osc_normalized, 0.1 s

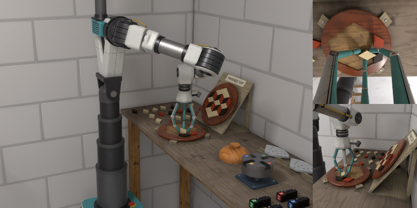R 329 -169 836, 0 1 -100, -52 -85 -1, 33, tips 0 -22 200, 20 11 200, -20 11 199. Base. Camera -618 -1912 1596, 40 87 -30, 91 -42 0

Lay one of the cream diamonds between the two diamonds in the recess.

[-0.004, -0.002, -0.015, 0.000, 0.000, 0.000, 0.79, 0.000, 0.000, 0.000, 0.000, 0.000, 0.000, 0.000, 0.000, 0.000, 0.000, 0.000, 0.000]
